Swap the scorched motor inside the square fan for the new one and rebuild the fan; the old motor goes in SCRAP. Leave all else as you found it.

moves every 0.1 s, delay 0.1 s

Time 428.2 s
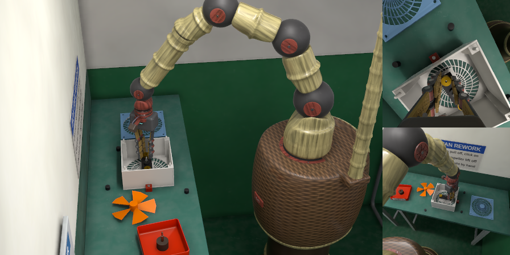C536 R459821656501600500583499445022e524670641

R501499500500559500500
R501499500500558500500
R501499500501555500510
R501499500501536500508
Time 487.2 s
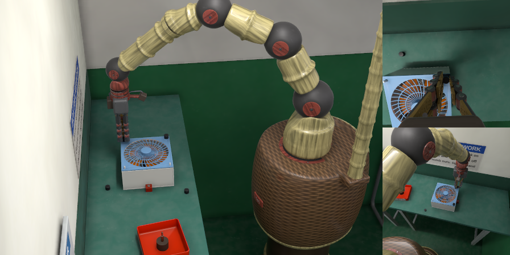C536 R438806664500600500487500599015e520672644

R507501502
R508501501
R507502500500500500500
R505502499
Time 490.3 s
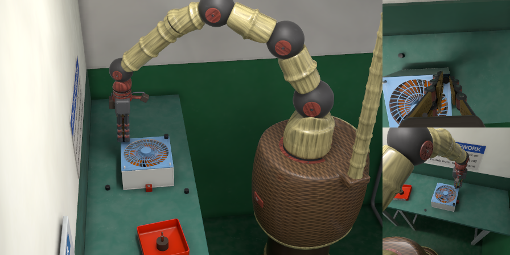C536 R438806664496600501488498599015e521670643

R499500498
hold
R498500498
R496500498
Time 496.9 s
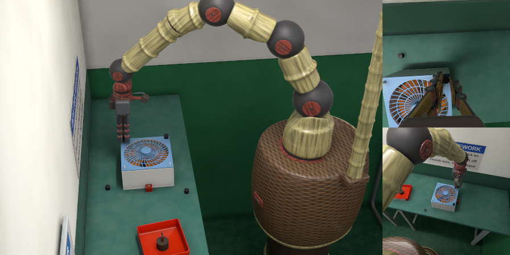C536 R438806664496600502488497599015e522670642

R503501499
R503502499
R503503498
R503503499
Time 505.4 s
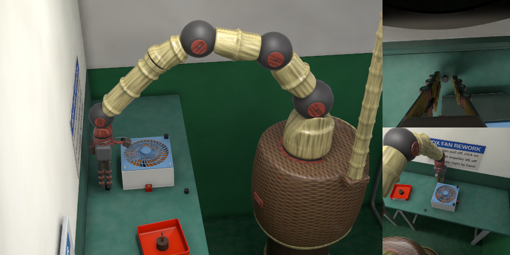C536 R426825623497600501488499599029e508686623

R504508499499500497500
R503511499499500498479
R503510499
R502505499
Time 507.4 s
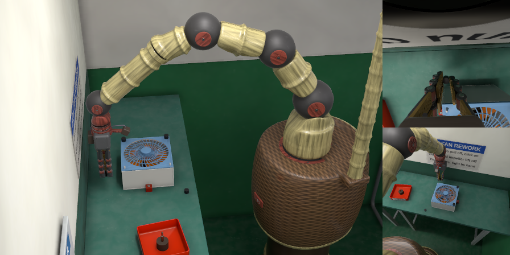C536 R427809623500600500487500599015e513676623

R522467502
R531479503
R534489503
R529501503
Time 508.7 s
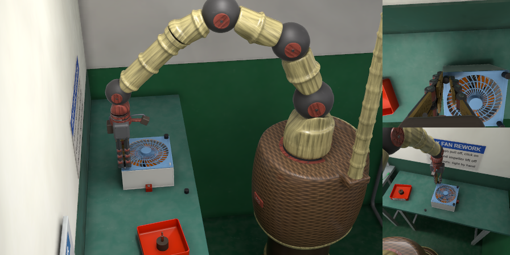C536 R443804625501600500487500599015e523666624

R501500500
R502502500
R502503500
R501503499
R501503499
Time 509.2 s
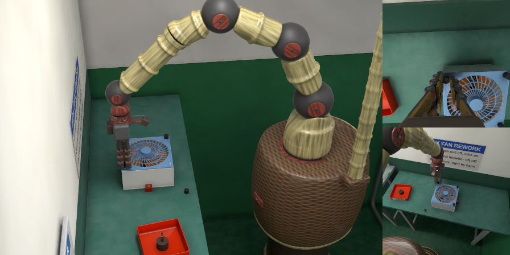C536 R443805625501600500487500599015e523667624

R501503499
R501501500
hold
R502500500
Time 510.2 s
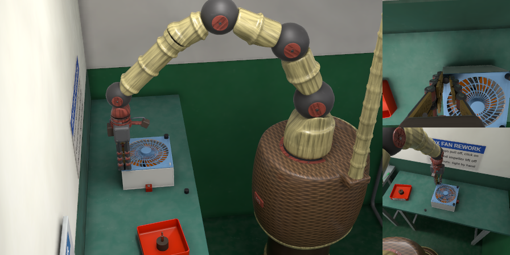C536 R443807625500600500487500599015e522668624

R504516499
R504518499
R504519499
R505520500
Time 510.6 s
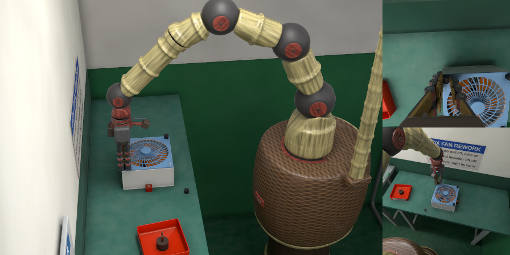C536 R443807625499600500487500599015e521668624

hold
hold
R505515500
R504511500
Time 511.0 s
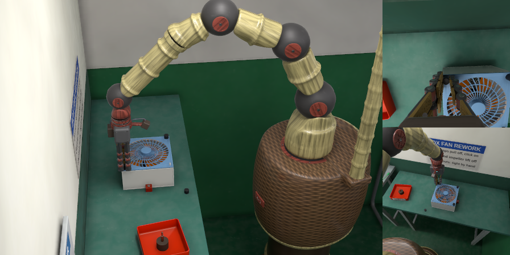C536 R443808625499600500487500599015e521669624

R503505500
R502499500
R502496500
R502494500
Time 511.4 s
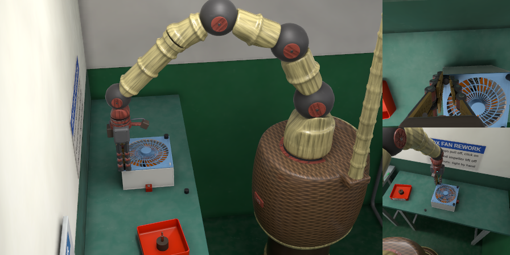C536 R443808625501600500487500599015e522668624

hold
hold
R502495499
R502497499500500499511
hold
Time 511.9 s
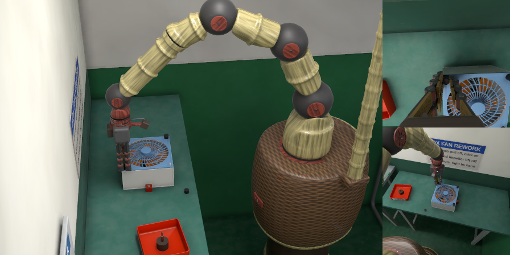C536 R443808625500600500487500599015e522668624

hold
hold
hold
hold
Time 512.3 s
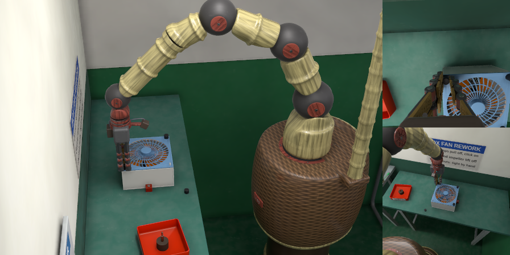C536 R443807625501600500487500599019e522668624

hold
hold
hold
hold
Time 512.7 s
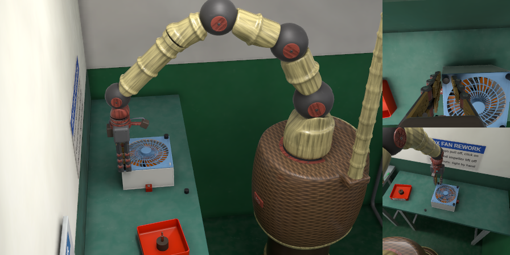C536 R443807625501600500487500599026e522668624

R502496500
R502492500500500501503
R501485500
R502478499
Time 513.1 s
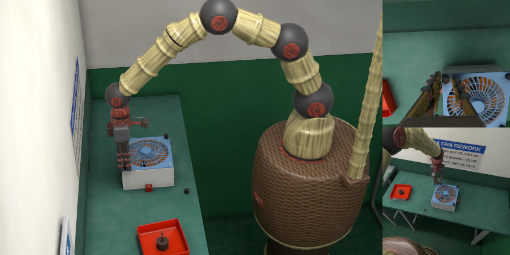C536 R443806625501600500487500599026e523666624

R505474499
R511477498
R522484497
R533492496
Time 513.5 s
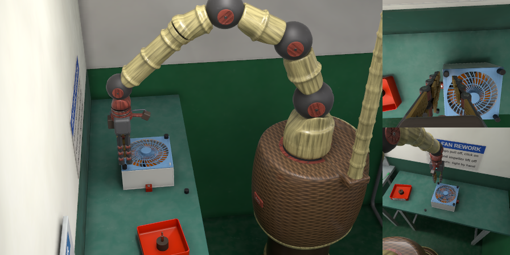C536 R445797624500600500487500599029e529660624

R545497495
R552498494
R558498493500500499500
R560499492
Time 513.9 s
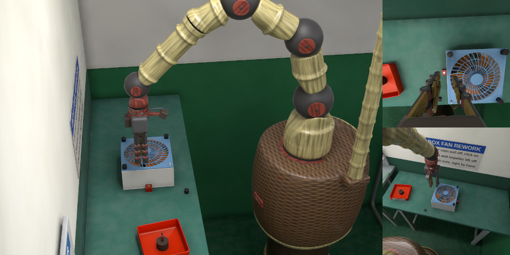C536 R464796622500600500487500599029e542652623

R559503492
R556508493
R547516495
R538524496
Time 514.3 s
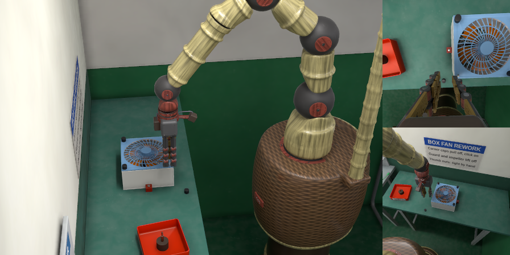C536 R487798619500600500487500599029e554648622

R525532497
R516537498
R507538500
R503535501
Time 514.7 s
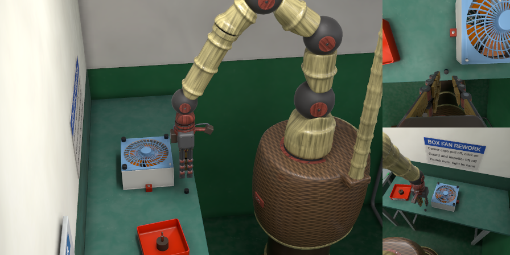C536 R497812618501600500487500599029e547653621

R501528501
R502520500
R501511500
R501504500
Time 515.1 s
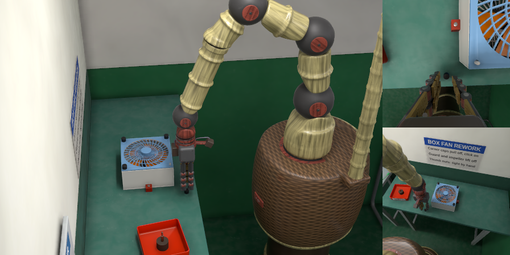C536 R497824618501600500487500599029e541659620

R501500501
hold
R501499500
hold
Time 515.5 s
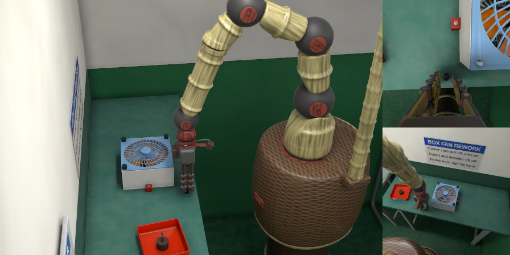C536 R497824618501600500487500599029e540660621

hold
R501500500
R501503500
R501508501500501500500
R501512501500501500479
R501511500
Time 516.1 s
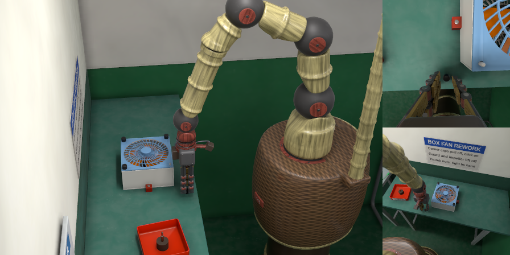C536 R497827618501600500488500599029e538662620

R501506500
hold
hold
hold
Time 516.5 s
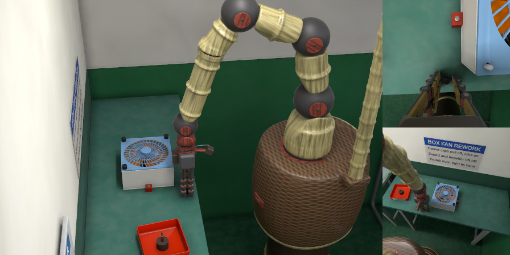C536 R497830618501600500488500599026e537663620

hold
R500499500
hold
hold
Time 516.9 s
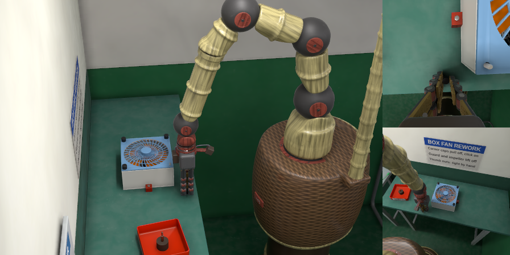C536 R497830618501600500488500599015e537663620

hold
R501497500
R501494500
R501486500
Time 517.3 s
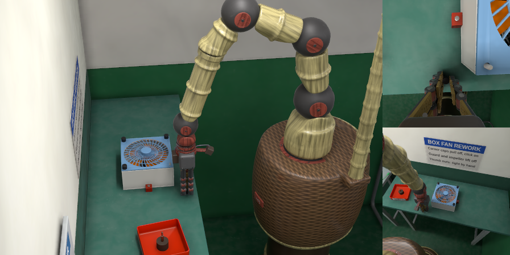C536 R497829618501600500488500599015e537663620

R501476500
R501464500
R501457501
R498453502
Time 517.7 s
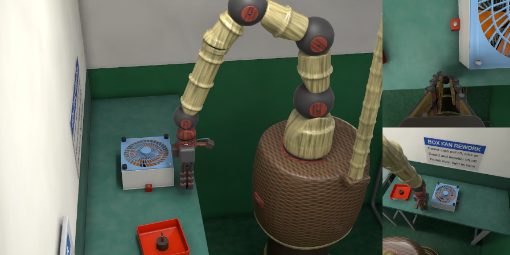C536 R497819618501600500488500599015e546655621

R496454504
R487460510
R479469516
R473482521
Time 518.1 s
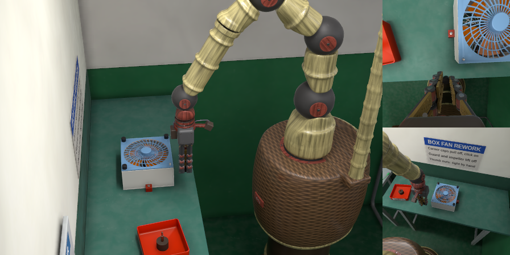C536 R493802621501600500488500599015e555647623

R473493522
R480504517
R488510511
R496511505
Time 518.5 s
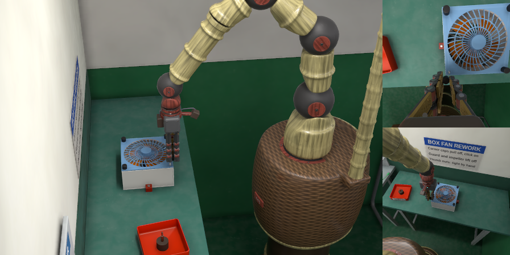C536 R483801628502600499488501599015e548650626

R500507501
hold
hold
hold
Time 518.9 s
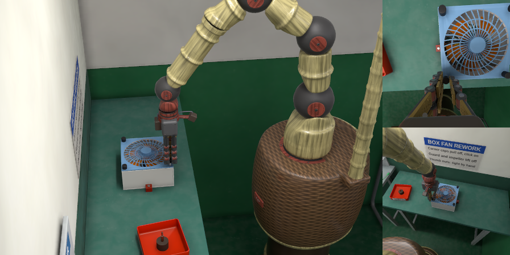C536 R482803629501600500488500599015e547651626

R501499500
hold
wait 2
R501499501
hold
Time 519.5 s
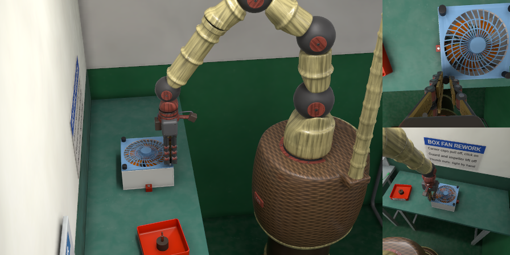C536 R482804629501600500488500599015e547651626

hold
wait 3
R502499499
R502500499
R501501499
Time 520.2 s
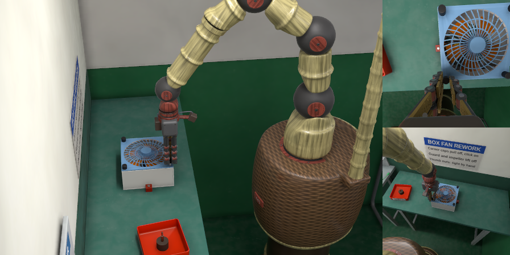C536 R483804629501600500488500599015e546652626

R501502500
R501503500
R501504500
R501504500
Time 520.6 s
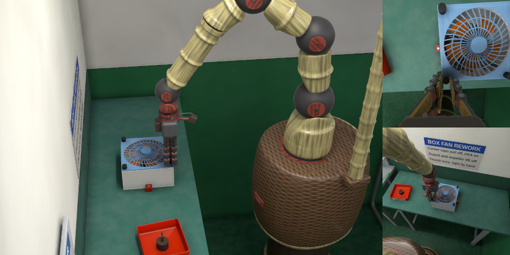C536 R482806629501600500488500599015e545652626

R502503500
hold
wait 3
R502503500
R502506500
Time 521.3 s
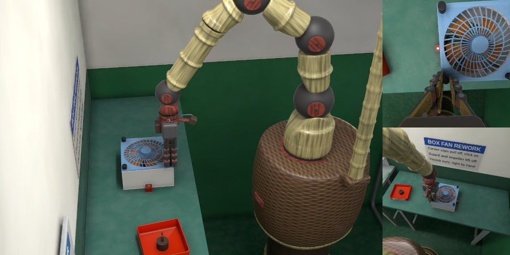C536 R482807629501600500488500599015e545653626

R503510500
R503513500
R504515500
R504517500
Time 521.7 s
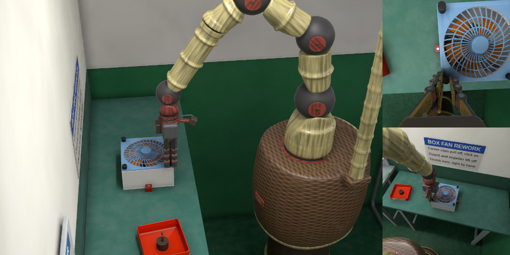C536 R482807629500600500488500599015e544653626

R505519500
R505520500
hold
hold
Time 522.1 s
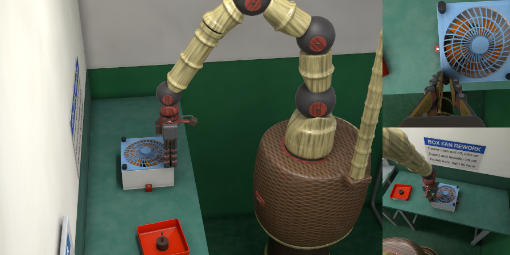C536 R482808629500600501488499599015e543654626

R505516500
R504512500
R503506500
R503500500
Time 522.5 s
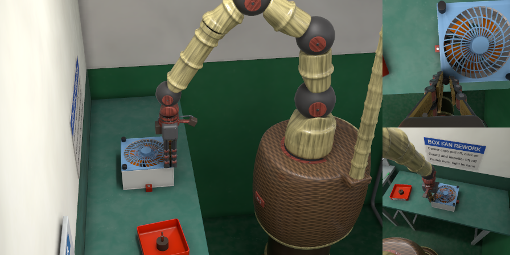C536 R482808629500600501488499599015e544654626

R502497500
R502496500
R502495500
hold
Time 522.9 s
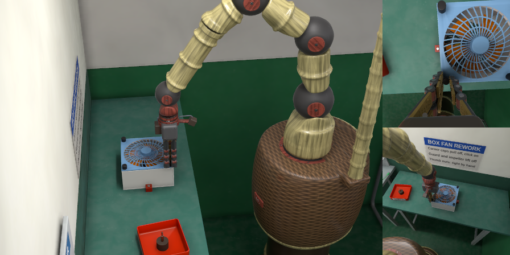C536 R482808629501600501488500599015e544653626

hold
R502497500
R502499500500500500511
hold
hold
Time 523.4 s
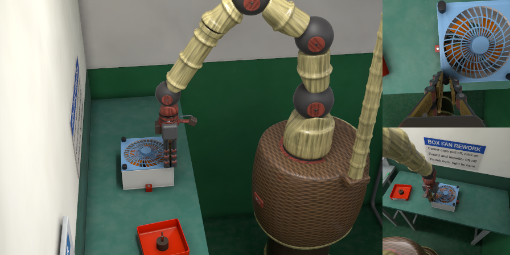C536 R482808629500600501488499599015e544653626

hold
hold
hold
hold
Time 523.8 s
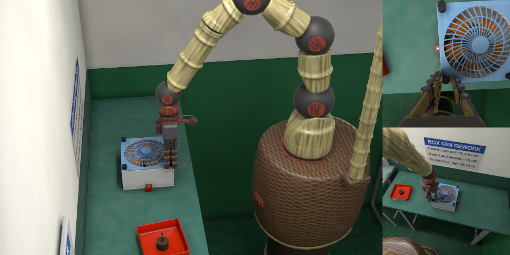C536 R482807629501600501488500599026e544653626

hold
R501498500499500500540
R501495500499499500540
R501488500500500500540
R502479500500500500540
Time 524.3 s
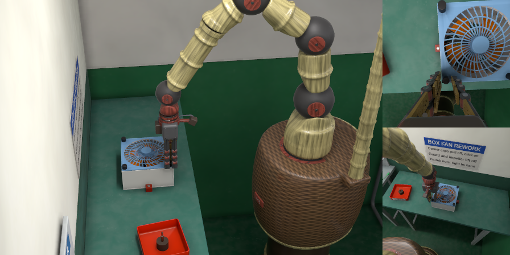C536 R482807629501600500487500599029e546652626

R505467500500500500540
R510459501500500500540
R519454502500500500540
R526454503500500500533
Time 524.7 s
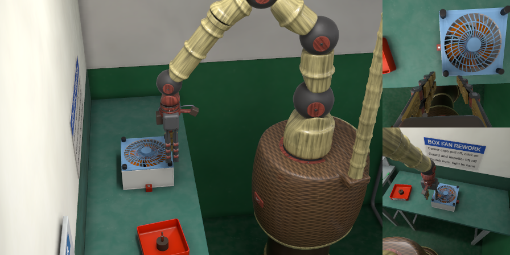C536 R485793630500600500488500599061e558645626

R526459503
R521467502
R512480501
R505491501
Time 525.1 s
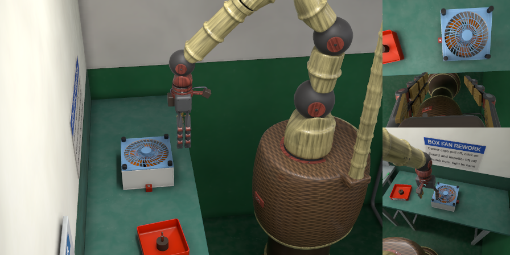C536 R494778631500600500488500599090e573638625

hold
R500500501
hold
hold
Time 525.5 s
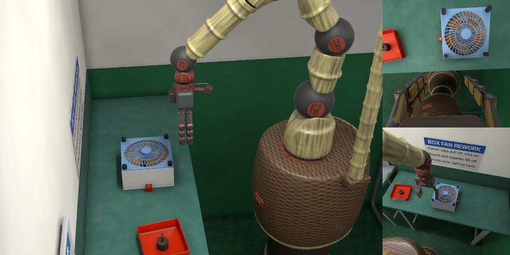C536 R494778631501600500488500599090e573638625

hold
R501499500
hold
R501499500
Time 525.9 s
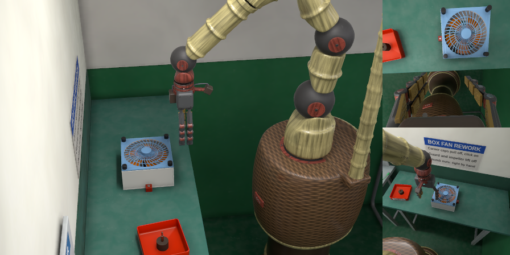C536 R495778631501600500488500599090e573638625

hold
hold
hold
hold
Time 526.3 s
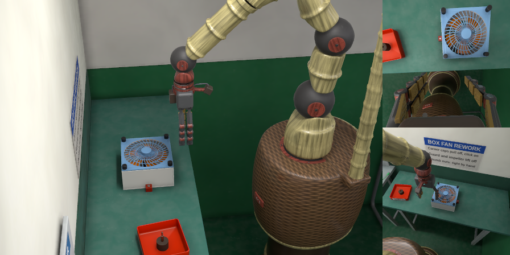C536 R495778631501600500488500599090e573638625

hold
hold
hold
hold
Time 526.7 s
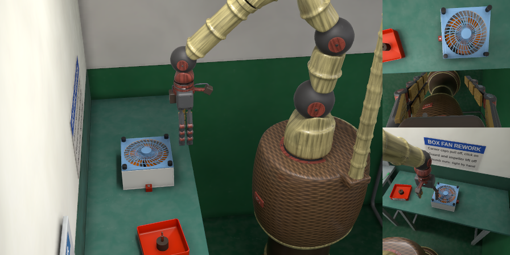C536 R495778631501600500488500599090e573638625

done
